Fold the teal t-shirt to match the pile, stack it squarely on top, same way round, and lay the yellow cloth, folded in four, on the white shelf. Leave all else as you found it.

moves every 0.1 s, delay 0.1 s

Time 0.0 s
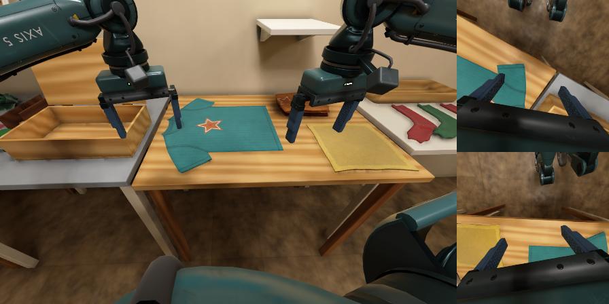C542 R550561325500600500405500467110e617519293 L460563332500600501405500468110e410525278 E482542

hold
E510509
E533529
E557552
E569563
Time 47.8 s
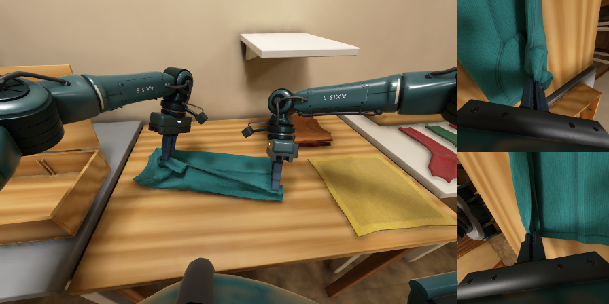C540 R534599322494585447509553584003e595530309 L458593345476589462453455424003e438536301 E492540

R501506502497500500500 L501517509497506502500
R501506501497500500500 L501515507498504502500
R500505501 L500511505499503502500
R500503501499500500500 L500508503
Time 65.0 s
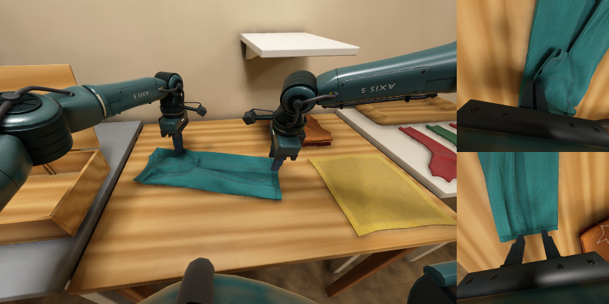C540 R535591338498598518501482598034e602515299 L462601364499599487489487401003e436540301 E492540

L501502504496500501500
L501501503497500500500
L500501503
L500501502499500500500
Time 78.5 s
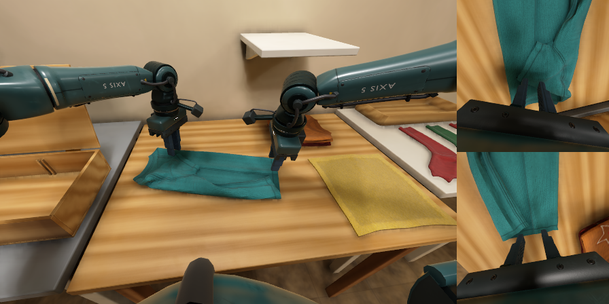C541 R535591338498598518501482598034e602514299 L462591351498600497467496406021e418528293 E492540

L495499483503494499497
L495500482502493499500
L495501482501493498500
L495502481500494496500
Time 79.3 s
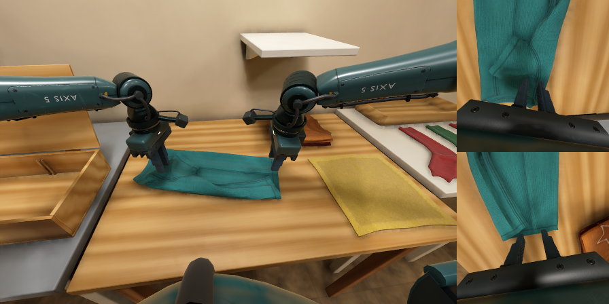C541 R535591338498598518501482598034e602514299 L458594334508600500484501401017e400527283 E492540

L494509486499496495500
L493512491499497496500
L493515496499498496500
L492515498499499497500e493506495
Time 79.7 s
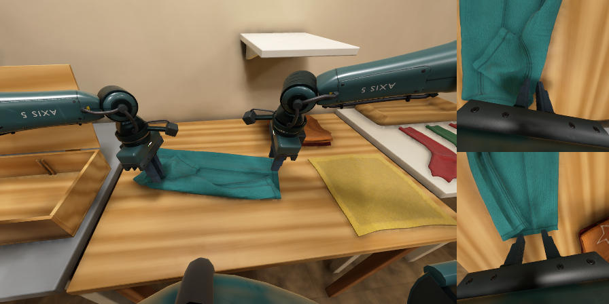C540 R535591338498598518501482598034e602514299 L455599330515599499489501401014e395531279 E492540

L490513498499500498500
L485508499
L481504501500500501500
L479502502501500503500
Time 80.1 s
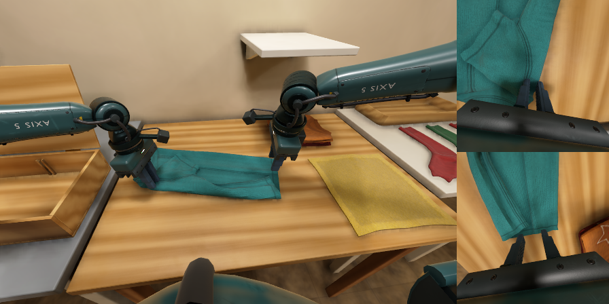C541 R535591338498598518501482598034e602514299 L449602329516599498489500401014e391532276 E492540

L479501502501500504500
L480501501500500505500
L483502501500500506500
L488502501501500506500
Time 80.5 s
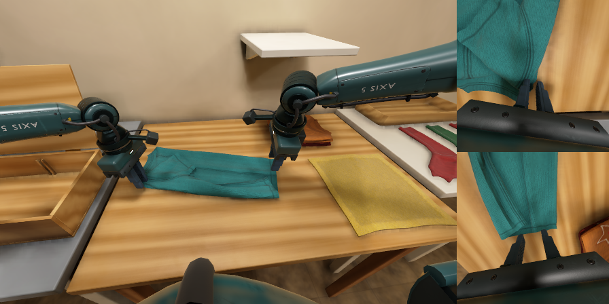C541 R535591338498598518501482598034e602514299 L441603330509600499489500401014e390532274 E492540

L491501501501500504500
L495500500500500502500
hold
hold
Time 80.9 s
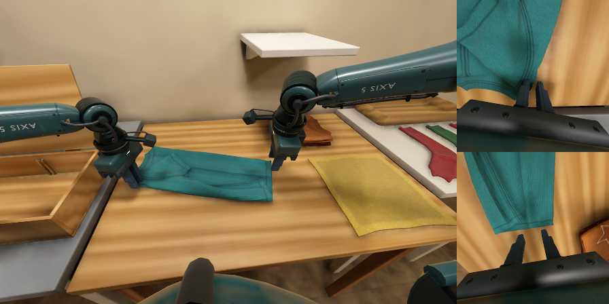C541 R535591338498598518501482598034e602514299 L438603330505600500489500401014e390532273 E492540

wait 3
L500501500
L500502500
L500503500
hold
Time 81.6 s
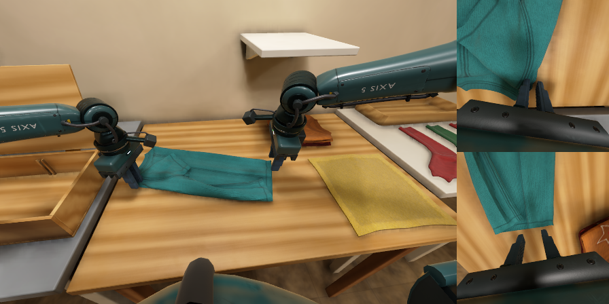C541 R535591338498598518501482598034e602514299 L438604330505600500489500401014e390532274 E492540

L500502500
L500503500
L500503500
L500502500
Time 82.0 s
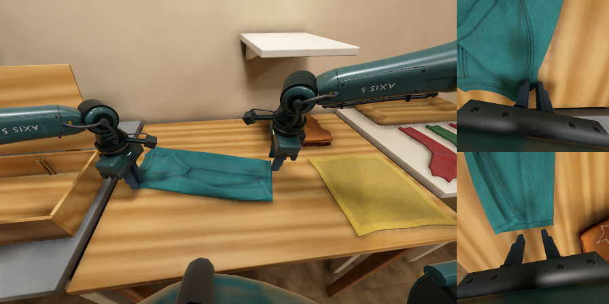C540 R535591338498598518501482598034e602514299 L438605330505600500489500401014e390532274 E492540

L500502500
hold
L500502500
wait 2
L500497500500500500503
L500492500500500500506
L500485500
L500480500500499500503
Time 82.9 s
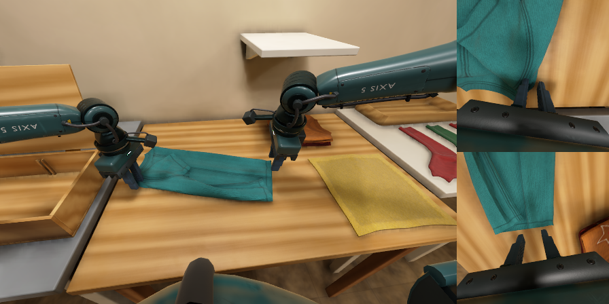C541 R535591338498598518501482598034e602514299 L438603330505600500489500401020e390531273 E492540

L502480500499496501500
L504483501499492501503
L507485503500489502500
L510485504500489502503
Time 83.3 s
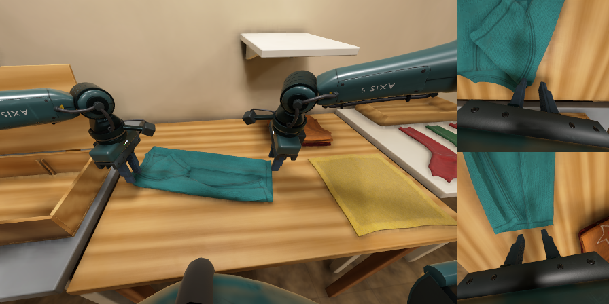C541 R535591338498598518501482598034e602514299 L440594331504600500500500400026e391528274 E492540

L514486506500489501500
L517487507500489501503
L521489507500489502500
L523490508500489502500
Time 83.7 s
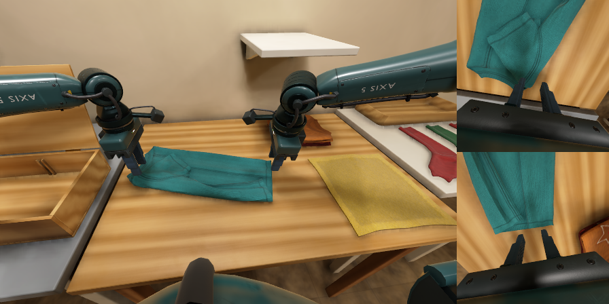C541 R535591338498598518501482598034e602514299 L446589333502600500514500401032e397524278 E492540

L523493508500490501500e520490513
L521495508500492501503
L517497506500494501500
L512498504500495500500
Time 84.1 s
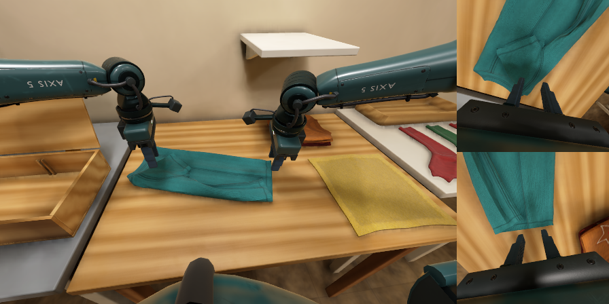C540 R535591338498598518501482598034e602514299 L455586336500600500528500404035e405521284 E492540

L506499502
hold
hold
hold
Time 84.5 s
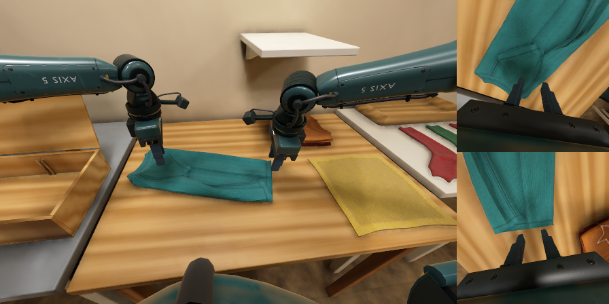C541 R535591338498598518501482598034e602514299 L458585337500600500531500405035e406521284 E492540

B499498500
B499492500
B500484500
B500476500
B500471500
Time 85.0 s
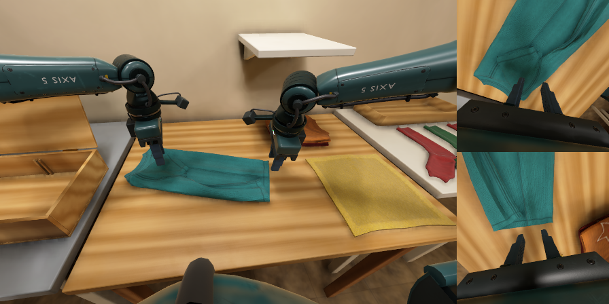C540 R535591338498598518501482598034e604514299 L458585337500600500531500405035e407521285 E492540

B500470500
B500472500
B500477500
B500484500
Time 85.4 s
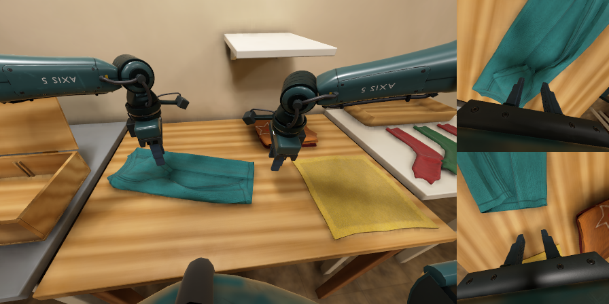C541 R535591338498598518501482598034e603514299 L458585337500600500531500405035e407521284 E492540

B500493500
hold
hold
R499500498500497499500 L501500502500498500500 B500499500
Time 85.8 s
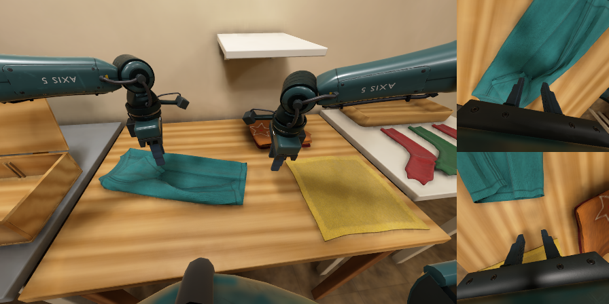C540 R535591338498598518501482598034e602514299 L458585337500600500531500405035e406521284 E492540

R498500495501494498503 L504500504500495500500
R495500493501490497500 L507501506500492500500
R493500491501488496500 L508501507500490500503
R492500490501487496500 L509501507499489501500
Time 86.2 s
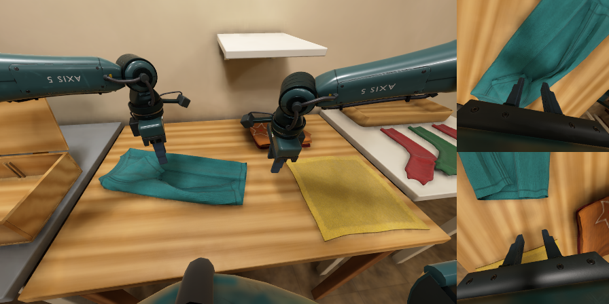C540 R533591335500598519487481597037e601513300 L460585340500600500541500409035e409521286 E492540

R493500491501486496500 L511501507499489501500
R493500491501486496500 L512502507500489500500
R492500491501486496500 L512502506500489500500
R491500492502486496503 L513502506500489500500
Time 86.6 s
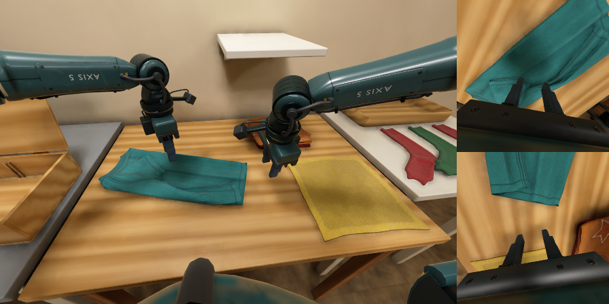C541 R530591331501598520468481593037e598512301 L464586342500600499554499416038e414521290 E492540

R491500492502487496500 L514503506500490500500
R491500492501487496500e490494502 L514504505500490500503
R490500493501486496500e488494503 L514504504500489501500
R490500493501486496500 L516503504499489501500
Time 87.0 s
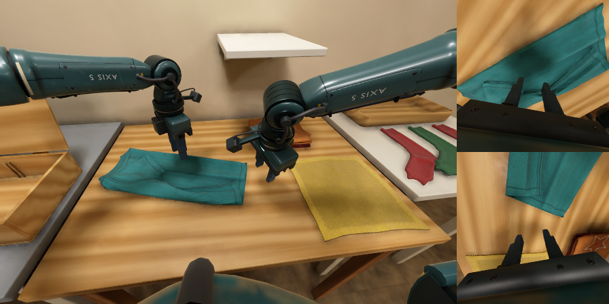C541 R526591328503597523449481584040e594510302 L470587345500600498566499425041e420522292 E492540

R490501493501487496500 L516503505499489500500
R490501494501487496503 L517504504500489500500
R490500494501486496500 L517504503500489500500
R490500494501486496500 L517504503500489500503
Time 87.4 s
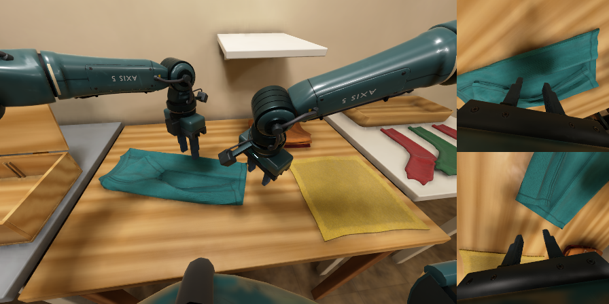C541 R522591324504597526430484569043e589509304 L478589347500600497579499439041e427523295 E492540

R489501495502487496500 L517505503500489500500
R489501496502487496500 L518505503500490500500
R489501496501486496500 L519505502499490501500
R489502496501486496500 L520505502499489501500
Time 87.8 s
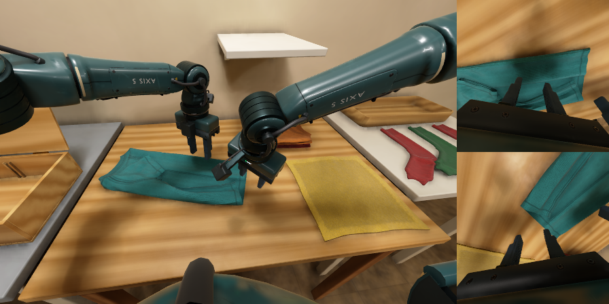C541 R518591323504596529418487556043e584508305 L485591348500600497587499451044e434524298 E492540

R488503496501487496500e485496503 L520507501499488501500
R488505496502487495500 L521508501500489501500
R488508497502487495500 L523509500500489501500
R487511497501487495500 L525510499499489500500
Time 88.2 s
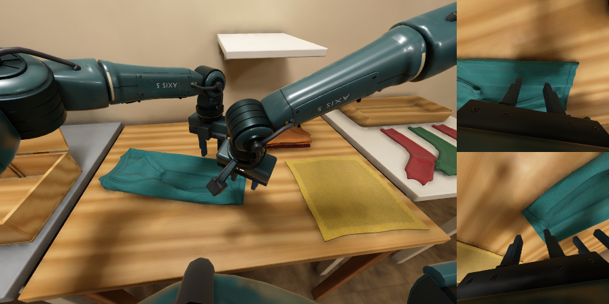C540 R513593321505595532408492537043e577508307 L494594349499600495594499466044e444527299 E492540

R487511497501487496500 L525510499499489500500
R488510498502488496500 L523510499499490501500
R490509498502490496500 L521509499499491501500
R492507499501492497500 L516507499500494500500
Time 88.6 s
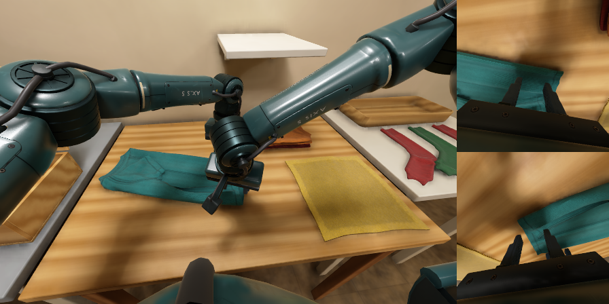C541 R507598319505593535402498518043e569509309 L505599348499600493599500483044e454531300 E492540

R494505499500494498500 L511505500500496500500
L506502500
R499501500 L502501500500499500500
L500500500
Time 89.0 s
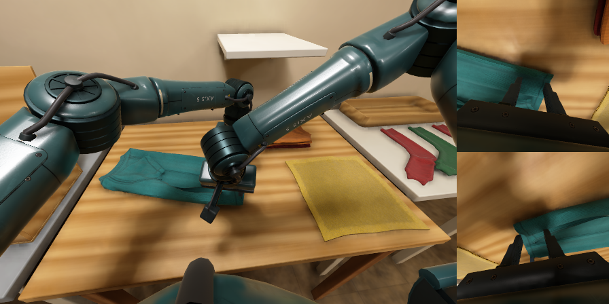C541 R505600319505593535401500513043e567510310 L509600348499600493599500487044e457533300 E492540

hold
hold
R500501498 L500501500
R500502495 L500503500
R499502494 L501504500
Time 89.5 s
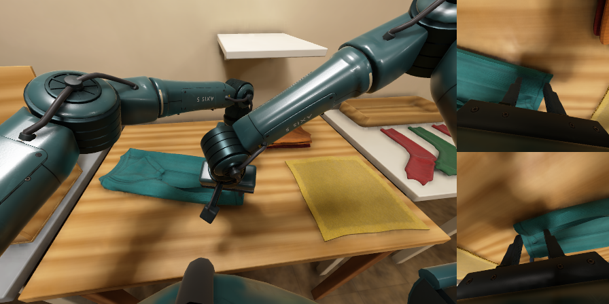C541 R505600319504593535401500513043e567510310 L509600348499600493599500487044e456533300 E492540

R499502495 L501503499
R500503497 L501503499
R501503499 L500504500
R500503501 L500504500
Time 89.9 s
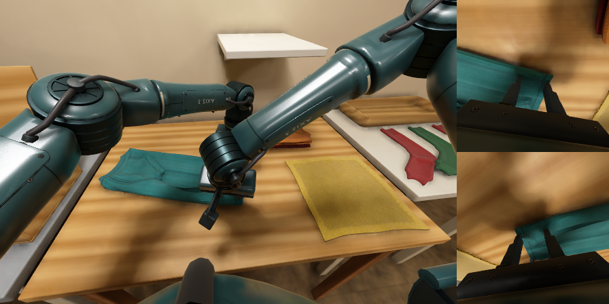C540 R505601317505593535401500513043e566511310 L509602348499600493599500487044e457534300 E492540

R500503501 L500503500
R500502501 L500503500
R500502501 L500504500
R500503501 L500504500
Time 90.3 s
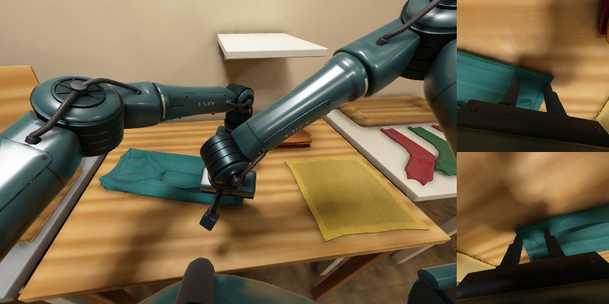C541 R505602317504593535401500513043e566511310 L509603348499600493599500487044e457535300 E492540

R500503501 L500503500
R500503501 L500503499
R500503501 L500503499
R500503501 L500504500
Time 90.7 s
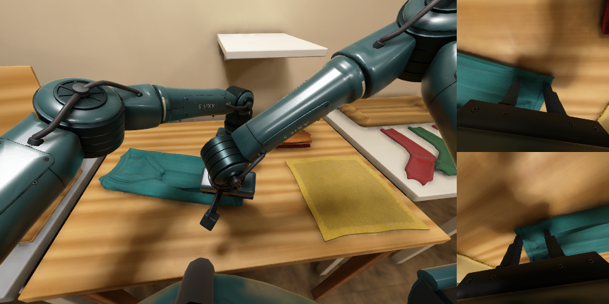C540 R505603318504593535401500513043e565512311 L509605348499600493599500487044e457535300 E492540

R500502501
R501502501
R501503502
R500503502 L500504499
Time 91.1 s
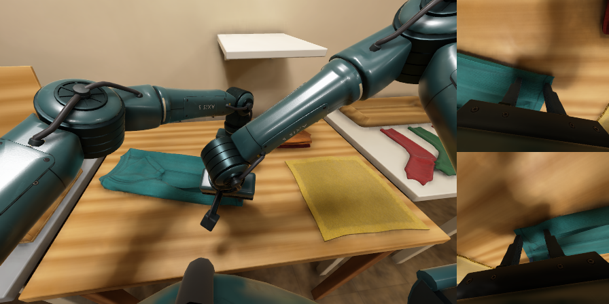C540 R505604318504593535401500513043e565513311 L509605348499600493599500487044e457535301 E492540

R500502501
R500503501 L500503500
hold
R500502501
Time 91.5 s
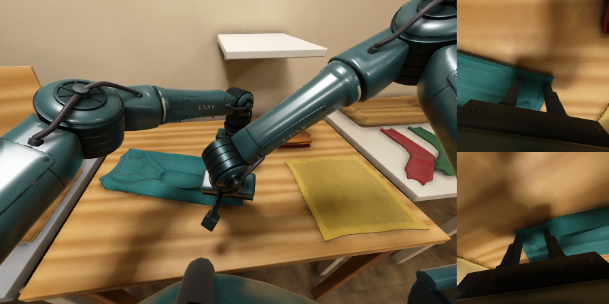C540 R505605319504593535401500513043e565513312 L509605348499600493599500487044e457535301 E492540

R500502501500500500496 L500503499500500500495
hold
hold
R501502501
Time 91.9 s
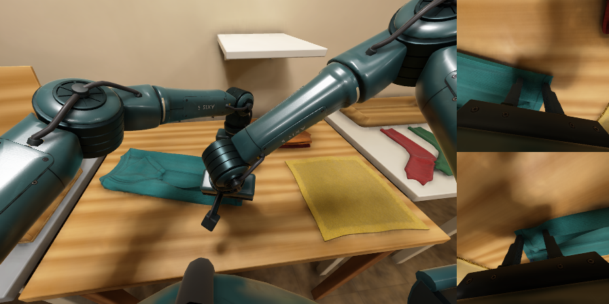C540 R505606319504593536401500513039e565514312 L509605348500600494599500488039e456535301 E492540

R501503501500500500495 L500504500499500500496
hold
hold
hold
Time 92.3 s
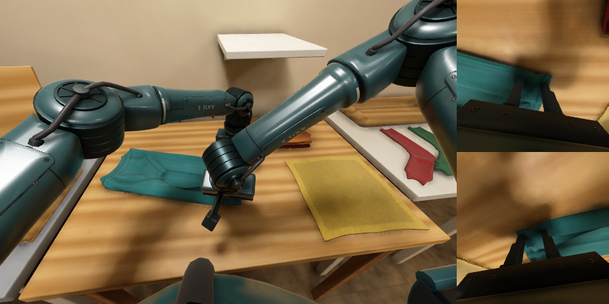C540 R505606319504593536401500513034e565514312 L509605348500600493599499488035e457535301 E492540

R500503500500500500495 L500503500500500501495
hold
hold
L499504499
R500503501499500500496 L499504499499500500495
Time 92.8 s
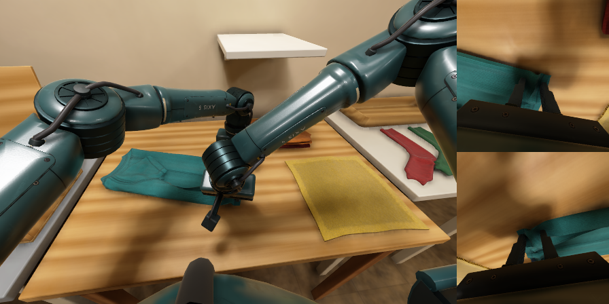C540 R505606319504593536401500513030e565514312 L509605348499600494599500488031e457535301 E492540

L499503500
R501503500500500500495 L500503500499500500495
R501503500500500500500
L500504500
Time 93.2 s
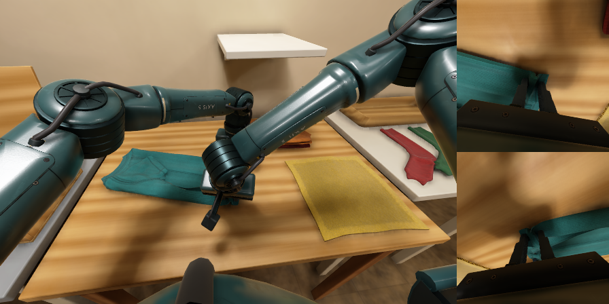C540 R505606319504593536401500513021e565514312 L509605348500600493599499488021e457535301 E492540

hold
R500503500499500500495 L500504499500500500496
hold
R501503501500500500496 L499503500500500501494
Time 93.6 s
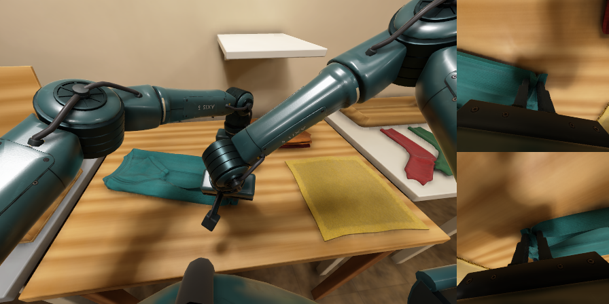C540 R505606319504593536401500513017e565514312 L509605348500600494599499488018e456535301 E492540

hold
R501503500500500500496 L500504500499500500497
hold
R500503501499500500497 L500504499499500500497
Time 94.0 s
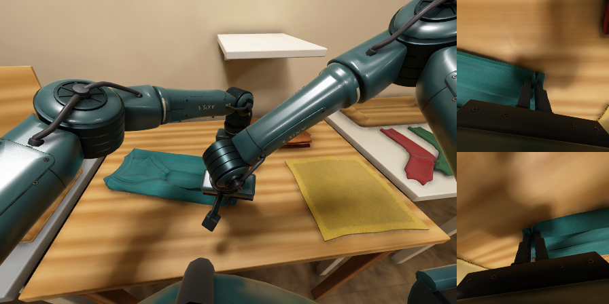C540 R505606319504593536401499513009e565514312 L509605348500600493599499488010e457535301 E492540

hold
L499503500
hold
L500504500
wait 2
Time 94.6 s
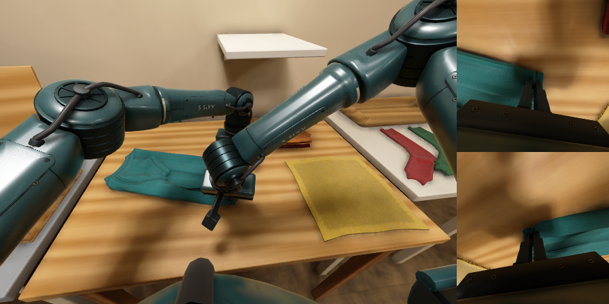C540 R505606319504593536401499513005e566514312 L509605348500600493599499488006e457535301 E492540

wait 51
R503502500 L502502499500500498500
R506501499 L505501499500500494500
R509499499 L509499498499500490500
R512497498 L512497498499500488500
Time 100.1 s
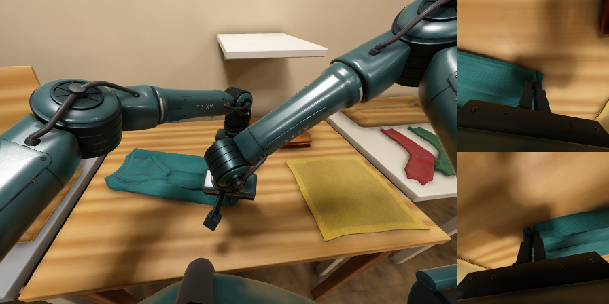C540 R507605319504593535401499513005e568513311 L510605348505600493599494488006e454535301 E492540

R514495498 L514496498499500487500
R514494498 L515496497499500486500
R516495497 L516495497499500486500
R518496497 L517495497499499486500
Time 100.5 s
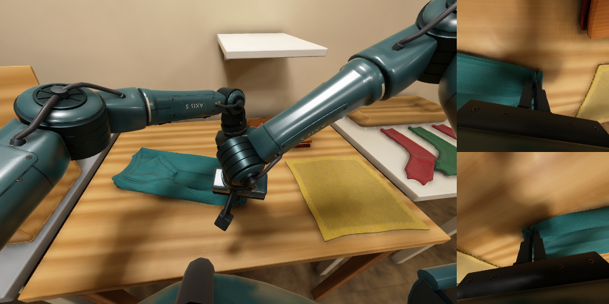C541 R513603318504593535401499513005e574512309 L516603346525597492596475488006e448537301 E492540

R518495497 L518496497499499487500
R516495497 L516496498499500487500
R512493498500500499500 L512494498499500487500
R506490499 L507491499499499487500
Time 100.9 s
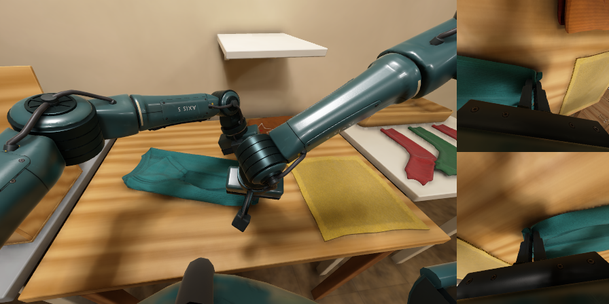C540 R520601317504593535401499513005e582510307 L523601345543590491589456489006e443541302 E492540

R499483500 L500483500499500488490
R494476501e501486491 L495477501498500489500
R492473501e499484490 L491473502498500490500
R490474501 L489473502499500492500
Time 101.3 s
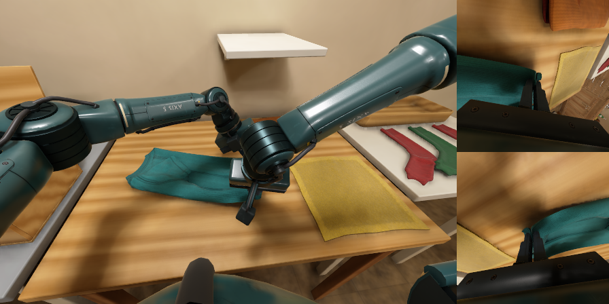C541 R519593317504593536401500513005e583505303 L523593345558581490580441490005e435542301 E492540

R487476502 L487475502499500495500
R484477503 L485478502499500496500
R482479503 L483480504
R481481503 L481481504500500498500
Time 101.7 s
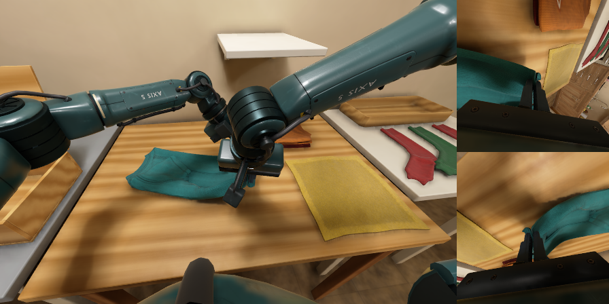C541 R513582318505593536401500513005e579501302 L517583346564576489576435491005e429540299 E492540

R480484504 L480483503500500498500
R479486504 L479486503
R477488503 L478488504500500500500
R477489504e479495500 L477489504500500502500
